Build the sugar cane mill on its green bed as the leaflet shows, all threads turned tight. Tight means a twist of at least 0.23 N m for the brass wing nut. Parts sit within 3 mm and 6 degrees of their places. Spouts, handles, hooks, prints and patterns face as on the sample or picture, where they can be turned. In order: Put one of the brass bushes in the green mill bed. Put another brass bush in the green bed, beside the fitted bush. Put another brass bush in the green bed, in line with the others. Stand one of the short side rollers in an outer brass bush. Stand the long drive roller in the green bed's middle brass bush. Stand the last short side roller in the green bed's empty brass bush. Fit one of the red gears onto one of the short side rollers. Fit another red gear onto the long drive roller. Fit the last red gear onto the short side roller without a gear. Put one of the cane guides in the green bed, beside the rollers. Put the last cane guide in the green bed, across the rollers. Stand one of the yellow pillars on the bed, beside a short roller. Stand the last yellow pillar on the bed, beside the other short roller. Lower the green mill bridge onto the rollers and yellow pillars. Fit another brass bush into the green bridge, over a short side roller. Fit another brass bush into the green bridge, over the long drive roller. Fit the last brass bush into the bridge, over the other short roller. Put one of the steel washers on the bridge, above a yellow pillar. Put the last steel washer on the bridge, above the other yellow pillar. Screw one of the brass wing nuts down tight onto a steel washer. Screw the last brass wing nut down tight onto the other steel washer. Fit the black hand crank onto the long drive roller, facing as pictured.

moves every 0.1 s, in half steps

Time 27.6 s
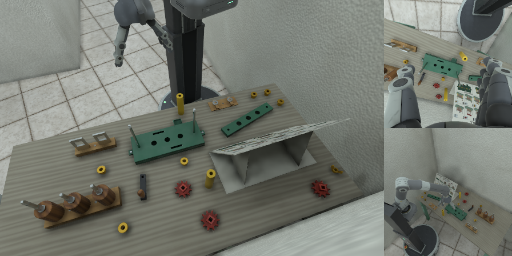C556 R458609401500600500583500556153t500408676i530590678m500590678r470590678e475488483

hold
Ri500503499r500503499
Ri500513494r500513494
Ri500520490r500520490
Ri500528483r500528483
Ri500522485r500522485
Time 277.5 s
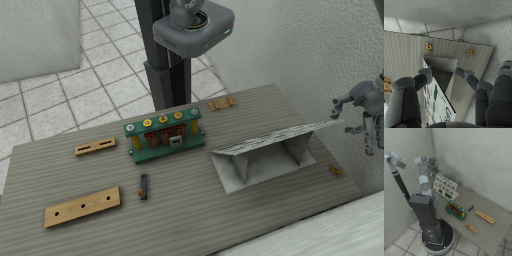C556 R639650351499600499533500405039t500464676i530622660m500526678r470625657e581528410

R519522428498560498500t500513500m500496500
R515532438498560498500t500503499i500502498m500495499r500499501
R514542446498560498500t500503500i500503497m500498500r500499500
R512554455498560498500t500502499m500498499
R509564463498560498500t500506499i500501499m500495498r500498502
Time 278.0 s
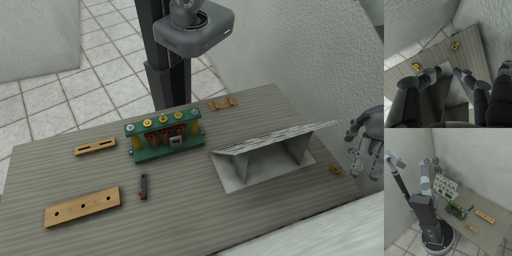C556 R643660335499600500474499403025t500473676i530621660m500521678r470623658e586547402

R507574471498560500500t500501500i500503497m500499500r500501499
R506578479498558500500t500502499i500502498m500496499r500499501
R504578487498550498500t500501501i500504496m500503502r500501499
R503572492496540497500i500505496m500503501
R501554496498526500500
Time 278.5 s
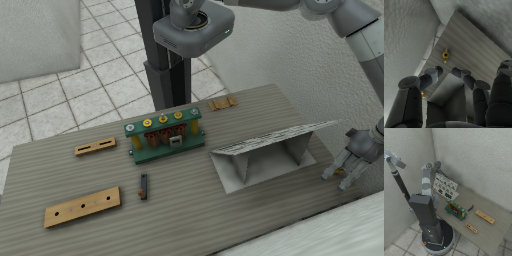C556 R645681330498600499431498428021t500476676i530621661m500520678r470624657e588567397

R500534500498512500500
R500516500498504498500
hold
hold
R500500500
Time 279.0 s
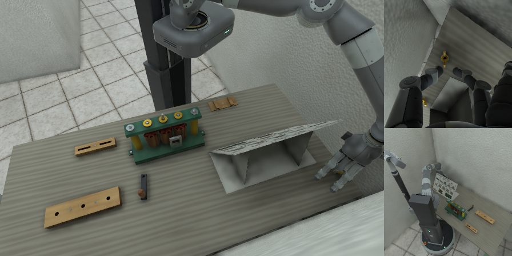C556 R645686329499600499427498432022t500476676i530625657m500521678r470624657e588570397

hold
hold
hold
R503506505500496500500
R507514507500492500500t500504500m500496500
R505524507500492500500t500504499i500499501m500496499r500499501
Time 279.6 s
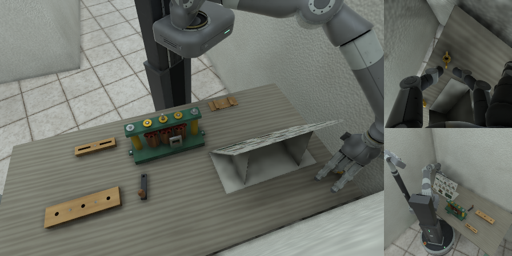C556 R646688331499600499429498429019t500478676i530625657m500520678r470624657e589572397

R504528503500494500500t500510496i500496503m500486495r500495504
R500528502t500503499i500499500m500496499r500500501
R500522500t500507498i500496503m500490497r500495504
R500514500t500501502i500503498m500501503r500503498
R500506500t500501502
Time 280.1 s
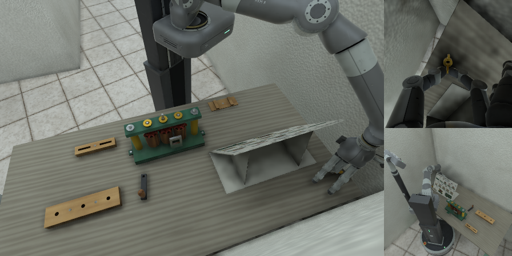C556 R646694331499600499431498428004t500484675i530624658m500512677r470623659e588577396

Rt500501500i500501499m500498500r500502498
Rt500511495i500496503m500482492r500497503
Rt500519491i500493506m500471485r500493506
Rt500519491i500493506r500492506
Ri500494504r500492506
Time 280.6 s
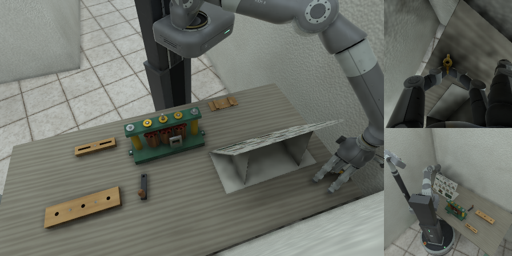C556 R646694331499600499431498428000t500487674i530614666m500509676r470616664e588577396

Ri500495504r500492506
R500498500i500495503m500474486r500492505
R500486500i500493504r500492505
R498468500i500495503r500492505
R498444500i500494503r500492505e507460516
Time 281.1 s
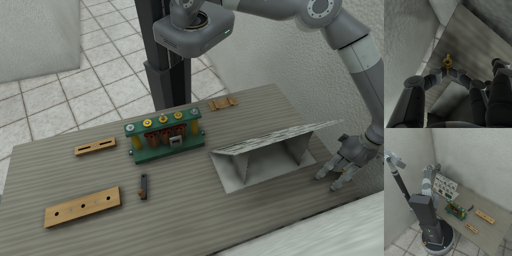C556 R646690331499600499431498428000t500487674i530606671m500509676r470606671e588574396

R498426502i500494503r500492505
R496408501
R490398500i500494503r500497501
R486394499
R482394501502500502500
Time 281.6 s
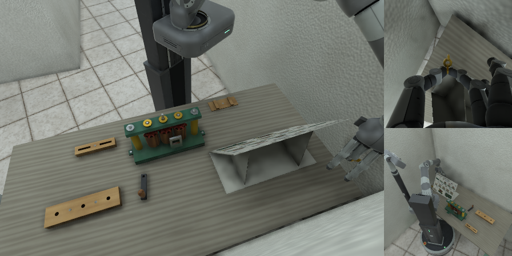C556 R643663331500600498431499428000t500487674i530597675m500509676r470598675e588554402

R475396502i500497501r500497501
R469398503
R459402503
R451406503
R440414506
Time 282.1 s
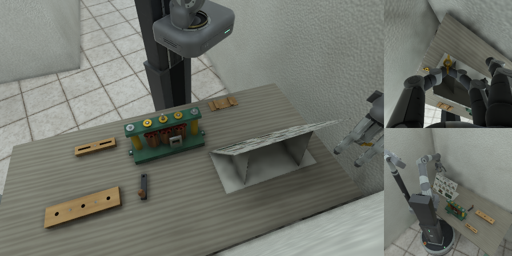C556 R634638332499600499431499428000t500487674i530595676m500509676r470595676e582532408

R428422505e466428529
R416434505500498502500
R409448506500494502500
R401464507502486502500
R395476508502478502500
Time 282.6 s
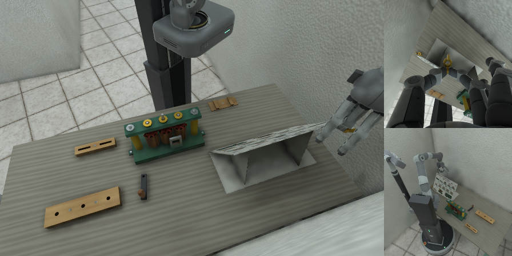C556 R608621334500600499436499423000t500487674i530595676m500509676r470595676e570512415

R393488507500472502500
R393498507500468502500
R395504508502466502500
R393504507502464502500
R395504510500462502500
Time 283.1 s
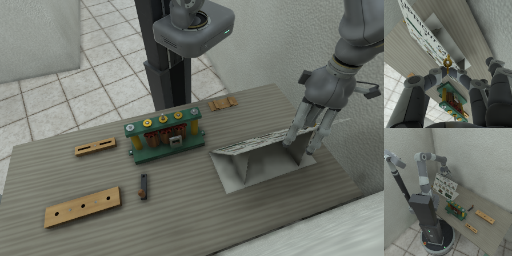C556 R579621336500600498464498407000t500487674i530595676m500509676r470595676e554497414

R395506510500460502500
R395506508500458502500
R395506508500456502500
R393504507500454500500
R393504509502454500500
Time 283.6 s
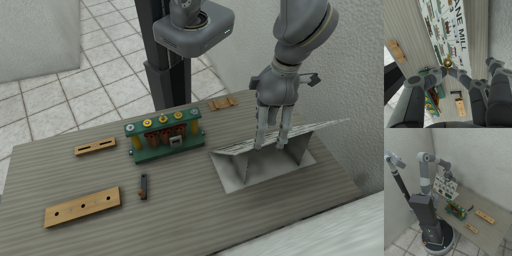C556 R553622338501600497502497400000t500487674i530595676m500509676r470595676e535488412

R393506509502452502500
R395506508500452502500
R397504508500452500500
R395504508500450500500
R393506507500450502500
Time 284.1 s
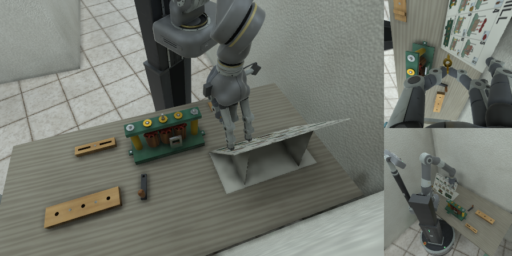C556 R523624341502600498547497412000t500487674i530595676m500509676r470595676e520483410

R395506508500452502500
R395506508500454502500
R393506507500454502500
R395506508502454502500
R395506508502454502500
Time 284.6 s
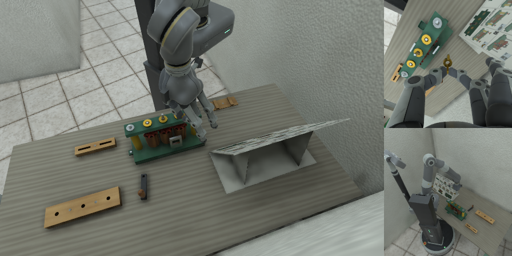C556 R494626343502600499581497441000t500487674i530595676m500509676r470595676e509483407

R395508508500456500500
R395510510500460500500e474510473
R395512508500462502500
R397514506500462502500
R397520508500466502500
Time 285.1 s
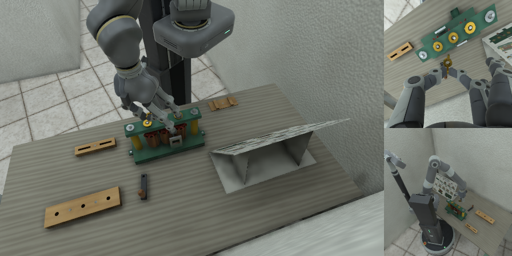C556 R465629345503600500597497476000t500487674i530595676m500509676r470595676e500486399

R399526508500470502500
R413534507500474502500
R432542506500480500500
R459540503500486500500
R482532501
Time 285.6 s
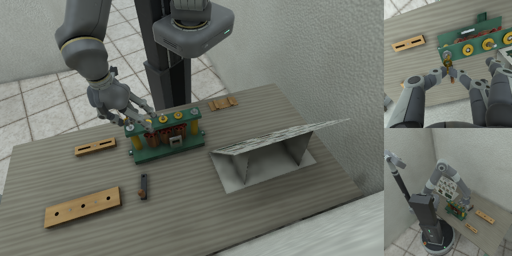C556 R444639347503600501600497498000t500487674i530595676m500509676r470595676e488492387

R496516501500498502500
hold
hold
hold
hold
R502506500498500500500
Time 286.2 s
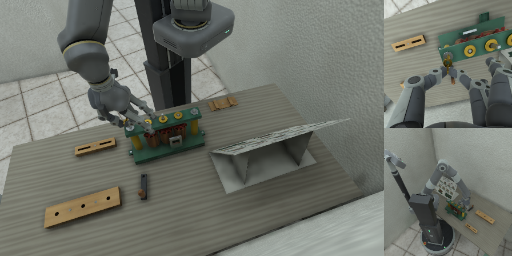C556 R443641347503600501600497499000t500487674i530595676m500509676r470595676e487493386

R503514505498498498500
R503518505
R502518502
R502516502
R500514500
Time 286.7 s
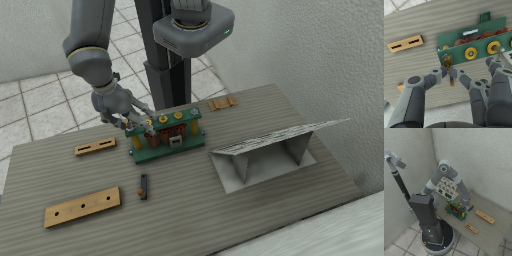C556 R444645348504600500600496500000t500487674i530595676m500509676r470595676e485495384

R498512500
R500510500
R500506500
hold
hold
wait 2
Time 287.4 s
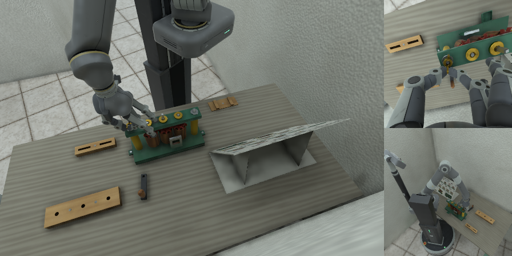C556 R444647348504600500600496500000t500487674i530595676m500509676r470595676e484496382

R494500501500542500500
R487500502500584500500
R485500505500600500500
R486500508500594500500t500513494m500480490
R490500508500556500500t500505498m500493497
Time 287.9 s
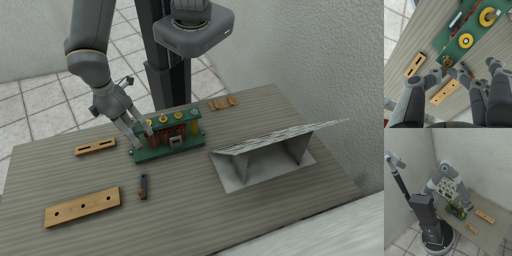C556 R441647349503600498577496437000t500487674i530595676m500509676r470595676e487497380

R493498507500518502500t500499500m500501500
R492498509t500498500m500502500
R492496513t500496500m500502500
R490496512t500495500m500502499
R490496512t500487501i500514492m500512500r500514492
